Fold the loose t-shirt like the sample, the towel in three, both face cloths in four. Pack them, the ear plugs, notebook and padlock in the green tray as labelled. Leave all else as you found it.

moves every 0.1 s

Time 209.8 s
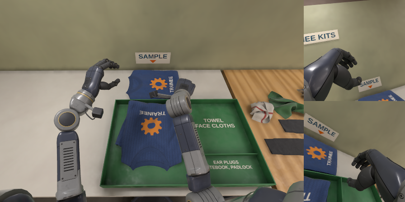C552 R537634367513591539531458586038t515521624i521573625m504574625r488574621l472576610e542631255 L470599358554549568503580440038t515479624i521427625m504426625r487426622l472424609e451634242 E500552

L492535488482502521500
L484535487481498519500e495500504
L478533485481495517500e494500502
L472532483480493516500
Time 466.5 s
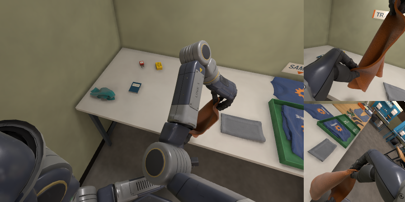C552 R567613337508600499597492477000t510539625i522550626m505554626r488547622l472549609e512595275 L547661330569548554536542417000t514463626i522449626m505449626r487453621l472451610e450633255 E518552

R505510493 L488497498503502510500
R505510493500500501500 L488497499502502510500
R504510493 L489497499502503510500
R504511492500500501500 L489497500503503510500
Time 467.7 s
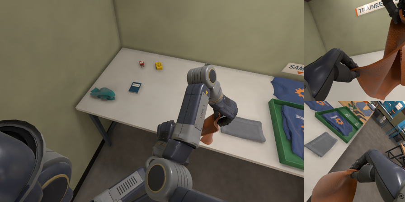C552 R571630329503600499597497477000t510539625i522550626m505554626r488547622l472549609e513604267 L532659332547572551500558418000t515463626i522449626m505449626r487453621l472451610e445629237 E518552

R502515494 L491497503499506509500
R502515494 L491497504498505509500
R502516494501500501500 L491498505498505509500
R502517494 L491498505499506510500
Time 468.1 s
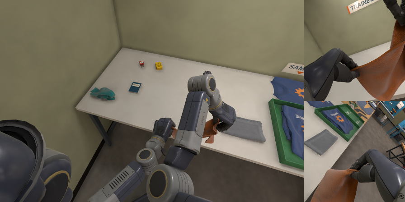C552 R572637327501600500597499477000t510539625i522550626m505554626r488547622l472549609e514608264 L527658335541579545486554417000t515463626i522449626m505449626r487453621l472451610e446629235 E518552

R502518495 L491498505499506510500
R501518495 L491498505499505510500
R501519495500500501500 L492498505499505510500
R502519495e501504494 L493498505498506509500
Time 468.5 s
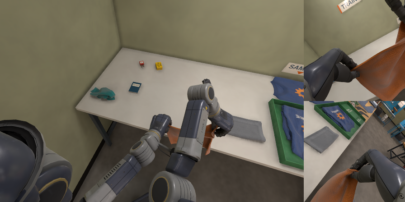C552 R572645326501600500597499477000t510539625i522550626m505554626r488547622l472549609e516611261 L523658337533585541472550418000t515463626i522449626m505449626r487453621l472451610e444629239 E518552

R502520495 L492498506498506509500
R501520495 L492499506499506510500
R501519495500500501500 L493499506499505510500
R501515496 L494500504499504507500e494503514
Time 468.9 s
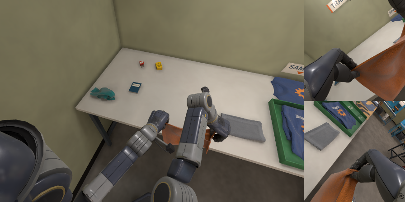C552 R573654324500600500597500477000t510539625i522550626m505554626r488547622l472549609e517614258 L519658340524590536458543420000t515463626i522449626m505449626r487453621l472451610e444631243 E518552

R501510497 L495500502499503505500e487501518
R501506498 L498498502e489500516
R501503498 L499498502500500501500e496500508
hold
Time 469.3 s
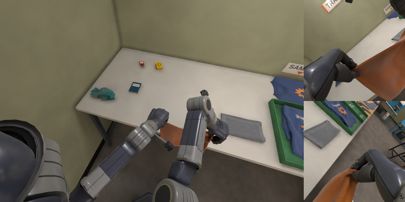C552 R573658324499600500597501477000t510539625i522550626m505554626r488547622l472549609e518615257 L519657341521592534454540421000t515463626i522449626m505449626r487453621l472451610e440631249 E518552

hold
L499499499
hold
hold
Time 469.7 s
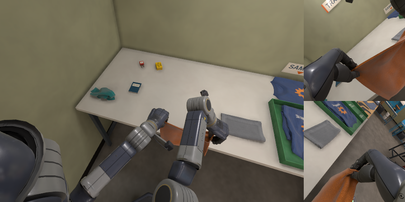C552 R573658324499600500597501477000t510539625i522550626m505554626r488547622l472549609e517615257 L518657341521592534454540421000t515463626i522449626m505449626r487453621l472451610e440631249 E518552

hold
hold
hold
hold
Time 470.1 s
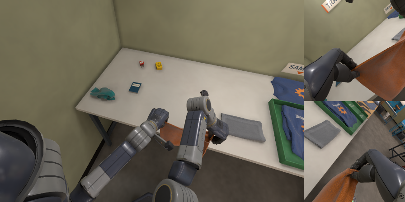C552 R573658324499600500597501477000t510539625i522550626m505554626r488547622l472549609e517615257 L519657341521592534454540421000t515463626i522449626m505449626r487453621l472451610e440631249 E518552

hold
hold
hold
hold
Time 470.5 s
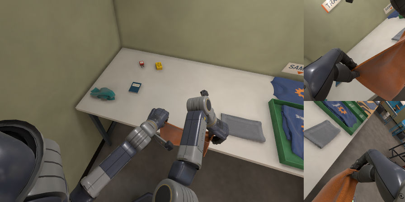C552 R573658324499600500597501477000t510539625i522550626m505554626r488547622l472549609e517615257 L518657341521592534454540421000t515463626i522449626m505449626r487453621l472451610e440631249 E518552

hold
hold
hold
hold
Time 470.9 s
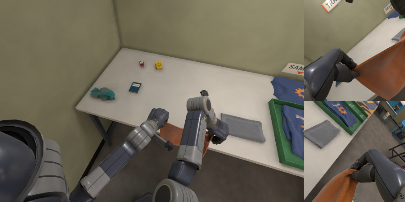C552 R573658324499600500597501477000t510539625i522550626m505554626r488547622l472549609e517615257 L518657341521592534454540421000t515463626i522449626m505449626r487453621l472451610e440631249 E518552

hold
hold
hold
hold
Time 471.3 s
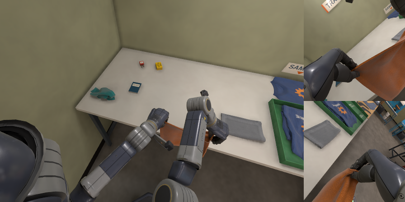C552 R573658324499600500597501477000t510539625i522550626m505554626r488547622l472549609e517615257 L519657341521592534454540421000t515463626i522449626m505449626r487453621l472451610e440631249 E518552

hold
hold
hold
hold
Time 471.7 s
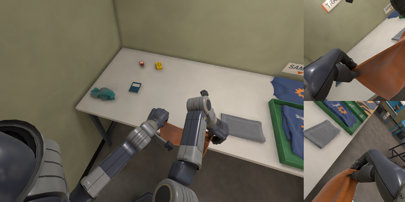C552 R573658324499600500597501477000t510539625i522550626m505554626r488547622l472549609e517615257 L519657341521592534454540421000t515463626i522449626m505449626r487453621l472451610e440631249 E518552

hold
hold
hold
hold
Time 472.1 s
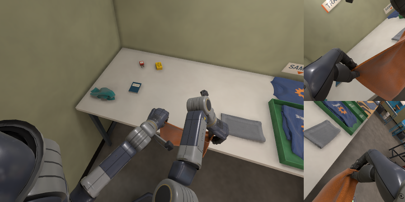C552 R573658324499600500597501477000t510539625i522550626m505554626r488547622l472549609e517615257 L519657341521592534454540421000t515463626i522449626m505449626r487453621l472451610e440631249 E518552

hold
hold
hold
R501502498e499503501 L498503499e500503500
R501508498e499509501 L498510499e500510500
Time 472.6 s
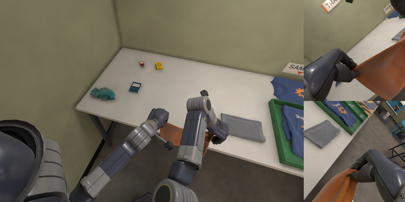C552 R573658324499600500597501477000t510539625i522550626m505554626r488547622l472549609e517615257 L518657341521592534454540421000t515463626i522449626m505449626r487453621l472451610e440631249 E518552

R502516499e500517501 L499517499e500517500
R502522499e501521500 L499523499e500520500
R502525499e502522499 L499526500e500521499
R502522498e501521500 L498523499e500520499
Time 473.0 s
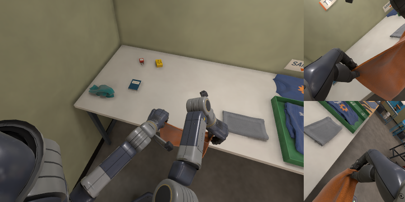C552 R573659324499600500597501477000t510539625i522550626m505554626r488547622l472549609e518615256 L518659341521592534454540421000t515463626i522449626m505449626r487453621l472451610e440631249 E518552

R502520498e500520500 L499521499e500520500
R501517498e500520500 L499519499e500520500
R501518498e500520500 L498519499e500520500
R502519498e500520500 L498519499e500520499
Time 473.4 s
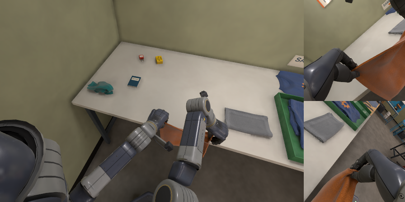C552 R573659324499600500597501477000t510539625i522550626m505554626r488547622l472549609e518615256 L518659341521592534454540421000t515463626i522449626m505449626r487453621l472451610e439631249 E518552

R502517498e500520501 L499518499e501520500
R502511499e499518502 L499512500e501520500
L499505499
hold
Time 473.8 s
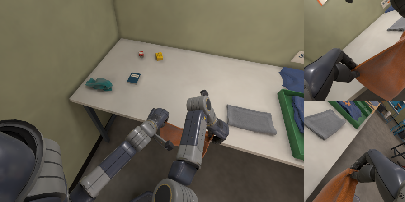C552 R573658324499600500597501477000t510539625i522550626m505554626r488547622l472549609e517615257 L518657341521592534454540421000t515463626i522449626m505449626r487453621l472451610e440631249 E518552

hold
hold
L498500500
hold
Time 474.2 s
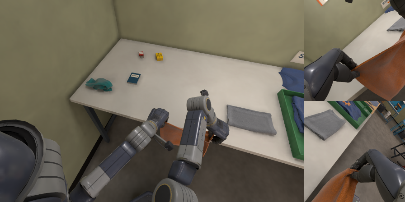C552 R573658324499600500597501477000t510539625i522550626m505554626r488547622l472549609e517615257 L518657341521592534454540421000t515463626i522449626m505449626r487453621l472451610e439631249 E518552

hold
R502502499 L499503500500499501500
R502507499 L500507501500497501500
R502512500500500499500 L500512502500495500500
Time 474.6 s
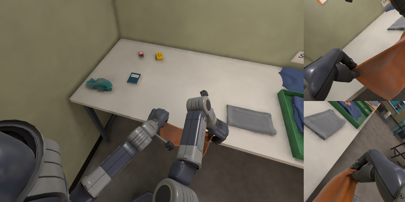C552 R573659324499600500597501477000t510539625i522550626m505554626r488547622l472549609e518615257 L519659342519592534455540420000t515463626i522449626m505449626r487453621l472451610e440631249 E518552

R502516501500500498500 L500517502500494500500
R502518502 L500520503500493501500
R502519502500499498500 L501521503500493501500
R502519502 L501520503499493501500
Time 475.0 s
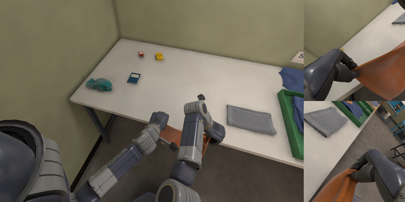C552 R573667325501600500597499477000t510539625i522550626m505554626r488547622l472549609e520617256 L519667343516592536462539416000t515463626i522449626m505449626r487453621l472451610e442632250 E518552

R502518502500500498500 L501519503499493501500
R502515502500500498500 L500517503500494501500
R502511501 L500513502500495500500
R502506500 L500508500
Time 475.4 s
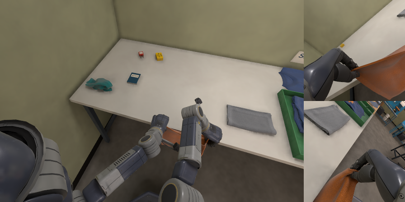C552 R573674327503600500597497478000t510539625i522550626m505554626r488547622l472549609e522618257 L520674345512593536470538413000t515463626i522449626m505449626r487453621l472451610e445632252 E518552

R501502499 L499503500
hold
hold
hold
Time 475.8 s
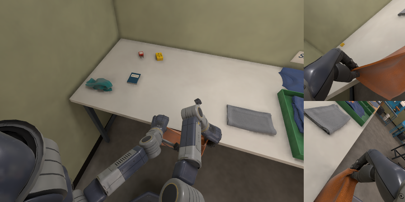C552 R573675327503600500597497478000t510539625i522550626m505554626r488547622l472549609e522618257 L520675345512593536470538412000t515463626i522449626m505449626r487453621l472451610e446632252 E518552

hold
B505500500
B515500500
B526500500
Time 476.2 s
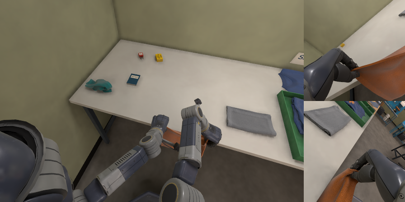C552 R573674328503600500597497478000t510539625i522550626m505554626r488547622l472549609e522618258 L520674346512592536470538413000t515463626i522449626m505449626r487453621l472451610e446633253 E518552

B535500500
B542500499
B548500499
B552500500
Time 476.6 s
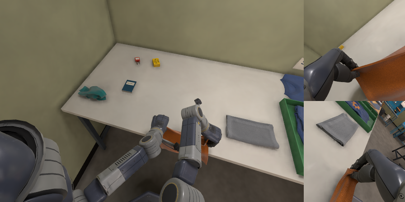C552 R573675327503600500597497478000t510539625i522550626m505554626r488547622l472549609e521618255 L520675345512593536470538412000t515463626i522449626m505449626r487453621l472451610e445632249 E518552

B554500500
B554500500
B551500500
B546500499
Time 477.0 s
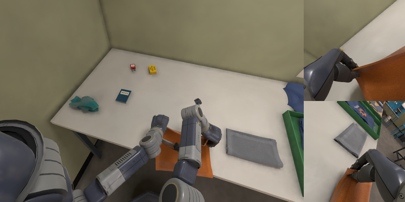C552 R573675326503600500597497478000t510539625i522550626m505554626r488547622l472549609e521618254 L520675345512593536470537412000t515463626i522449626m505449626r487453621l472451610e445632249 E518552

B539500499
B531500500
B522500500
B512500500
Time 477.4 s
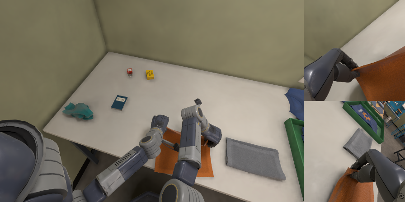C552 R573675326503600500597497478000t510539625i522550626m505554626r488547622l472549609e521618255 L519675344512593536470537412000t515463626i522449626m505449626r487453621l472451610e445632250 E518552

hold
R501498497
hold
hold
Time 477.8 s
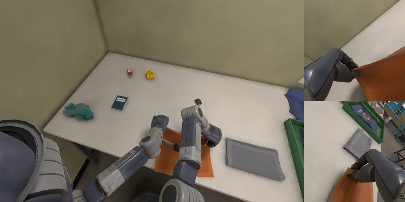C552 R573675327503600500597497478000t510539625i522550626m505554626r488547622l472549609e522618258 L520675345512593536470538412000t515463626i522449626m505449626r487453621l472451610e446632253 E518552

hold
R501500500500500500500 L501500500 E498501
E482516
E457540
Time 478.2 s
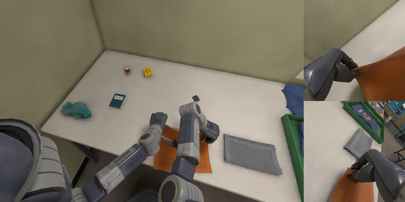C554 R569674330503600500598497481000t510539625i522550626m505554626r488547622l472549609e521617258 L515674346510593536474538411000t515463626i522449626m505449626r487453621l472451610e445632250 E516554

E435560
E432563
E451545
hold
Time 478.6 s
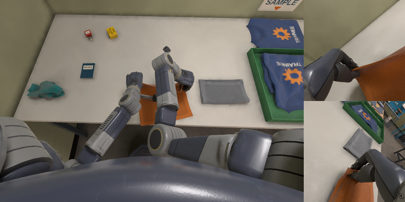C568 R542671348503600501600497507000t510539625i522550626m505554626r488547622l472549609e514613266 L486670349501593538497538407000t515463626i522449626m505449626r487453621l472451610e442628239 E501568

hold
hold
hold
hold
hold
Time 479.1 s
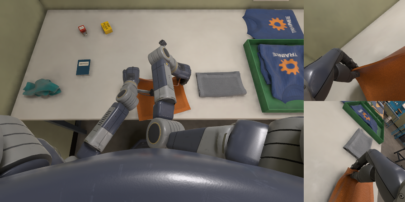C569 R540670349503600501600497509000t510539625i522550626m505554626r488547622l472549609e513613267 L484670349500593538499538407000t515463626i522449626m505449626r487453621l472451610e442628238 E500569

R500497498 L498496497500499500500
R498493497500499500500 L497492493500498500500
R498489495500498500500 L496488488500497500500
R498487493500498499500 L496486485500496500500
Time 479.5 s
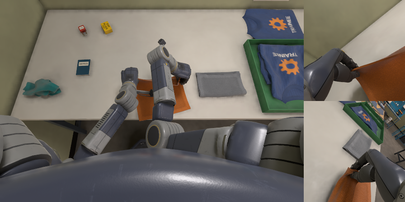C569 R539667347503600501599497511000t510539625i522550626m505554626r488547622l472549609e513613265 L482666346499593538502538407000t515463626i522449626m505449626r487453621l472451610e440627236 E500569

R498488493500498499500 L497487484500496500500
R499490494500498500500 L498489484500495500500
R501493494500498500500 L500491483500495500500
R502495494500498500500 L502494482500496501500
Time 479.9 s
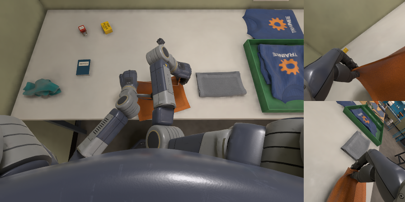C569 R538663345503600501599497514000t510539625i522550626m505554626r488547622l472549609e513614262 L482662339497593538509538408000t514463626i522449626m505449626r487453621l472451610e437626233 E500569

R502495493500498499500 L504495481499496501500
R503496493 L506495479499496500500
R503497493500499500500 L506496479500496500500
R503498492500498500500 L506498480500496500500
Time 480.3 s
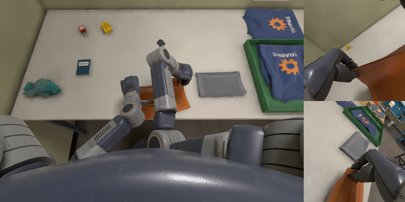C569 R539662343503600501599496516000t510539625i522550626m505554626r488547622l472549609e514615259 L484660330494593537515538408000t514463626i522449626m505449626r487453621l472451610e434625232 E500569

R504500489 L506501479500497501500
R505501485 L506502479501498501500
R505503481 L505503480502498500500
R506504478e510507482 L505505480501498500500
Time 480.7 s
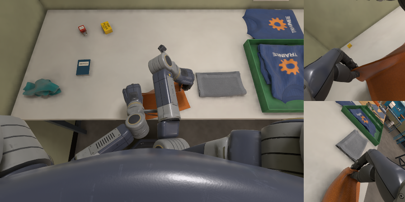C569 R541663336504600501598496517000t510539625i522550626m505554626r488547622l472549609e517618253 L486661322492592539518539410000t514463626i522449626m505449626r487453621l472451610e431624231 E500569

R507505477 L505507480501498501500
R506505478 L505507480
R506506480499501500500 L505508482501499500500
R506507482 L504509483502499500500
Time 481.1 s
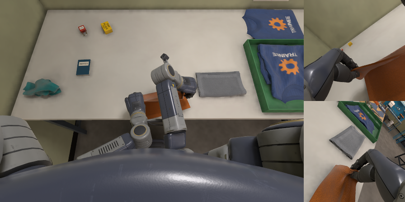C569 R543665327504600501599496516000t510539625i522550626m505554626r488547622l472549609e523622245 L488665314491591540519541411000t514463626i522449626m505449626r487453621l472451610e429624232 E500569

R505510483500501500500 L504511484
R504512484500501500500 L504512484502500501500
R504514485500502500500 L504514484502500501500
R504515486 L503515486502500500500
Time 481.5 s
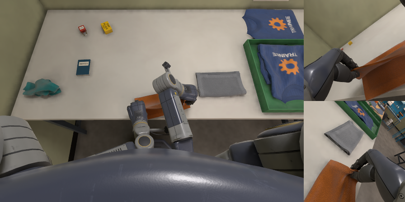C569 R544671321503600501599496514000t510539625i522550626m505554626r488547622l472549609e531624240 L490671307490590543519544412000t514463626i522449626m505449626r487453621l472451610e428623232 E500569

R504514489499501500500 L502513490
R503510492499501500500 L502510492501500501500e499501506
R502505496500501500500 L501505495
R501502498
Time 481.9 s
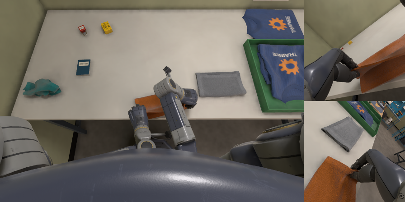C569 R545675319503600501599497513000t510539625i522550626m505554626r488547622l472549609e535625238 L490674305490589545519546413000t514463626i522449626m505449626r487453621l472451610e428624234 E500569

hold
hold
R501502498 L500502498501500500500
R501504498e495498497 L501504497
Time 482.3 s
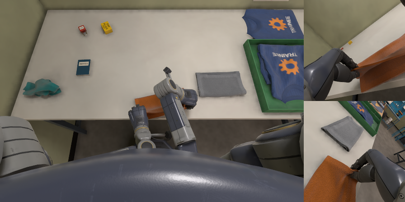C569 R545675318503600500599497513000t510539625i522550626m505554626r488547622l472549609e535625238 L490675305490589545519546413000t514463626i522449626m505449626r487453621l472451610e428624234 E500569

R502506499501501500500e468488492 L501507496502500500500
R501509495501500500500e446476488 L501508495504500501500
R500511491e459479491 L501509493504500501500
R501511492500499499500e483490495 L501510493504500500500
